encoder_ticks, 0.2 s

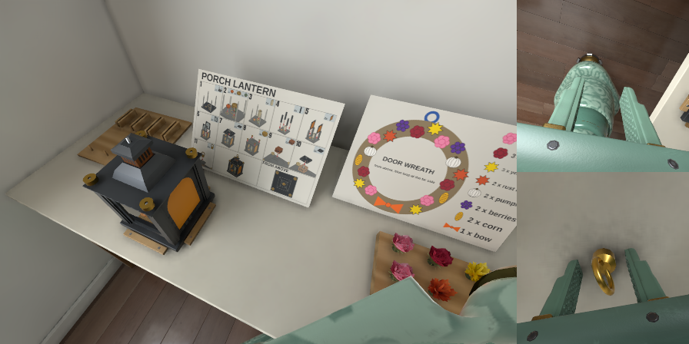R joints 150 121 -131 38 97 -90 9, 64 -792 20, 1 0 -100, 80 60 0, 48. L joints 74 94 -73 139 117 -101 -53, 299 369 198, 0 -1 -100, 77 -63 0, 40. Torso joints 313. Base. Head -20 51. Camera 147 -27 583, 59 -22 -78, -35 -94 0
3750,3420,558,2481,3153,1029,2147,48,2889,3122,1220,3635,3385,899,1450,40,313,0,0,2048,1815,2628

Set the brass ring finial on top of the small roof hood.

3769,3421,540,2467,3144,1042,2137,48,2889,3123,1220,3635,3384,899,1450,40,313,0,0,2048,1816,2628
